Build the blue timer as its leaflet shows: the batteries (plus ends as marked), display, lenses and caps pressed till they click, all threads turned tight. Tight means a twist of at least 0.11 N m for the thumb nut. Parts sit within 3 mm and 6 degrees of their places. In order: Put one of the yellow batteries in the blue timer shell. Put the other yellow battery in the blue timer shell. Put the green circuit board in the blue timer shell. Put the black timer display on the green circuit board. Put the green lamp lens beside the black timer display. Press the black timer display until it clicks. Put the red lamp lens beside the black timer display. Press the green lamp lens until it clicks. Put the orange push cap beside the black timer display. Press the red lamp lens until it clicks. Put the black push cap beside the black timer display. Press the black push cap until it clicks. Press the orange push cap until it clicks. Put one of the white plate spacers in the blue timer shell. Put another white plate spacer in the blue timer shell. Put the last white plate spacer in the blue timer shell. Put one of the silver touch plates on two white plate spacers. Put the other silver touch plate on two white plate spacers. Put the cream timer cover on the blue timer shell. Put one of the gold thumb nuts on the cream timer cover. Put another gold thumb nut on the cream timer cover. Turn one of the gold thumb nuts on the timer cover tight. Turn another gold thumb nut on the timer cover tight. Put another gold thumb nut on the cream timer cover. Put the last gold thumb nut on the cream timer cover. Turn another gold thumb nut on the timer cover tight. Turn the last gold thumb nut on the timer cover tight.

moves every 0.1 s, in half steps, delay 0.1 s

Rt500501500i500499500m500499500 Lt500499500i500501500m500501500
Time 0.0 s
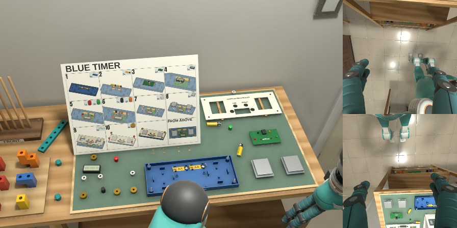C548 R587687338501600500401501486126t500425646i512574647m488574647e660644345 L509682313500600500599500514126t500575645i512426647m488426647e485645246

Rt500509500i500491500m500491500 Lt500491500i500509500m500509500
R500502500t500512500i500488500m500488500 L500502500t500488500i500512500m500512500
Rt500511500i500489500m500489500 Lt500489500i500511500m500511500
Rt500508499i500490499m500490499 Lt500491500i500511500m500511500
Rt500507500i500489500m500489500 Lt500493500i500511500m500511500
Rt500506500i500489500m500489500 Lt500494500i500511500m500511500
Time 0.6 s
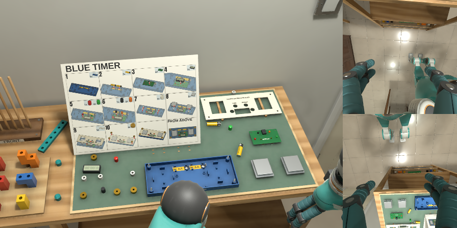C548 R587687338501600500401500486104t500438646i512560647m488560647e660644345 L509682313500600500599500514105t500562646i512440647m488440647e485645246

Rt500506500i500488500m500488500 Lt500494500i500511500m500511500
Rt500507500i500489500m500489500 Lt500494500i500511500m500511500
Rt500507500i500489500m500489500 Lt500493500i500511500m500511500
Rt500508500i500488500m500488500 Lt500492500i500511500m500511500
Rt500509500i500488500m500488500 Lt500491500i500512500m500512500
